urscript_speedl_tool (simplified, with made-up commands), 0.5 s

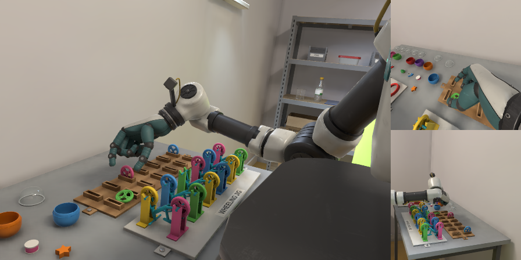R -134 263 626, -19 75 -63, -94 5 34, 31, tips 15 15 124, 15 79 125, 6 44 74, -10 40 66, -22 39 60. Base. Camera 359, 3 26 96, 100 -10 0

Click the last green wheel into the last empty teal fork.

speedl(in_tool([-0.048, -0.004, 0.054, -0.02, 0.03, 0.04]), a=5)
rq_move(171)
set_thumb([0.000, 0.000, 0.000])
set_index([0.000, 0.000, 0.000])
set_middle([0.000, 0.000, 0.000])
set_ring([0.000, 0.000, 0.000])
set_little([0.000, 0.000, 0.000])
set_base([0.000, 0.000, 0.000])
